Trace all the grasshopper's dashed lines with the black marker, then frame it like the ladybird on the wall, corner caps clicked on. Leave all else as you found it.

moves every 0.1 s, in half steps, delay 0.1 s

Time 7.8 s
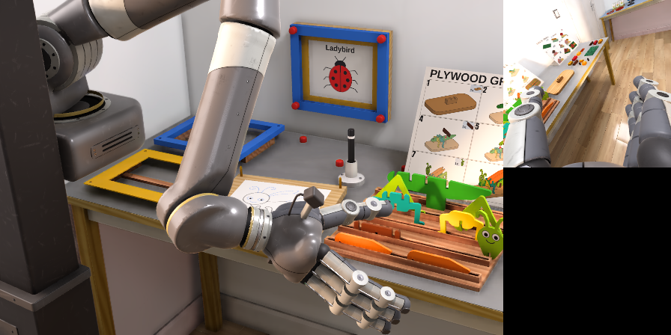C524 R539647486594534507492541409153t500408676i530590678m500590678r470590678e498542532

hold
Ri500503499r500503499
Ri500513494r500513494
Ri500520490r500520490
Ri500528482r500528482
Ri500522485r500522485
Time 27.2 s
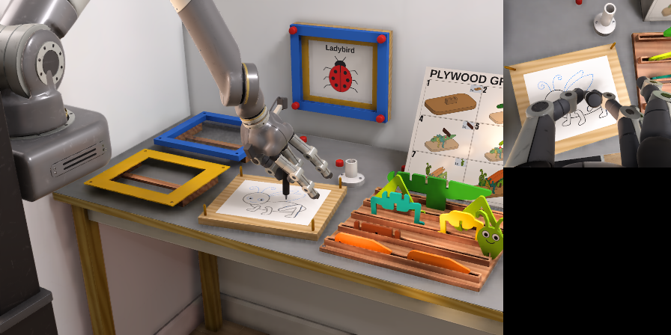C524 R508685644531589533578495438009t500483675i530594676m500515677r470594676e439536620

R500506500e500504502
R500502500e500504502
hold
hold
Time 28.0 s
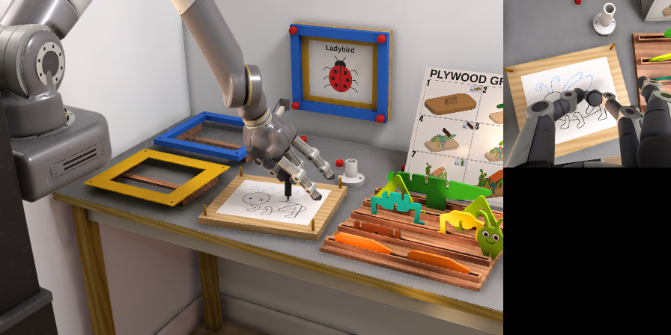C524 R510686645531589533578495438009t500483675i530594676m500515677r470594676e440538621

R514500503e512502495
R514502505e510504497
R512500505e510502497
R512500505e512502495
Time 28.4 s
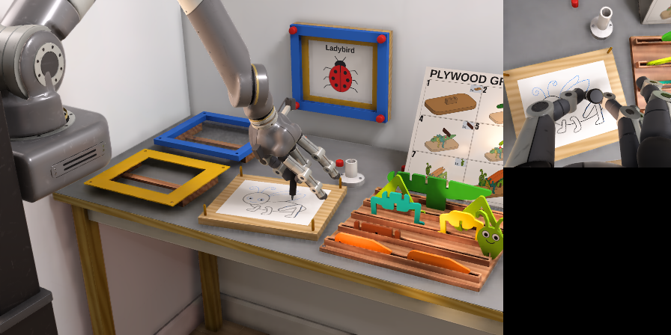C524 R513686646531589533578495438009t500483675i530594676m500515677r470594676e444538619

R514502505e512504495
R514500505e510502495
R515500507e510502497
R513500507e510504497
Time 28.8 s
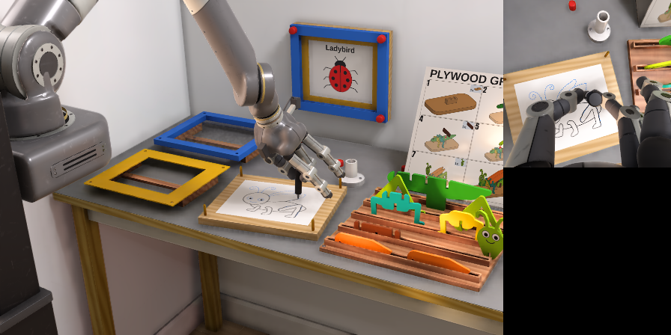C524 R516686647531589533578495438009t500483675i530594676m500515677r470594676e446538618

R511500507e508502495
R511500509e510504495
R511500511e508504497
R511500511e508504497
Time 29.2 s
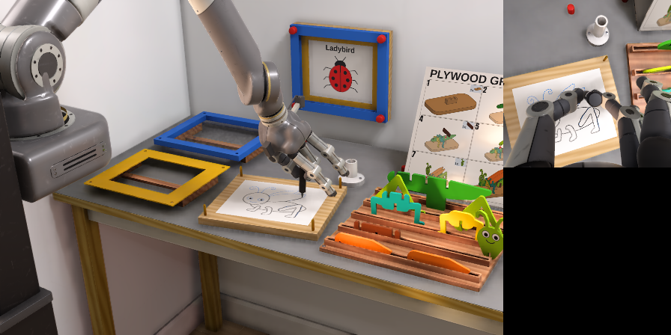C524 R518686648531589533578495438009t500483675i530594676m500515677r470594676e448539617

R509500511e508502497
R507500511e506502498
R503500510e502502500
R498500506e498502502
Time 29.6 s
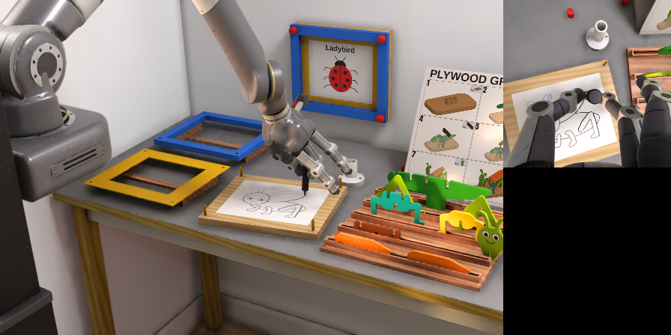C524 R520686651531589532578495438009t500483675i530594676m500515677r470594676e450539616

R494500504t500522490m500463479e494500504
R490500505e492500505
R488500505e489500507
R488502505e489500507
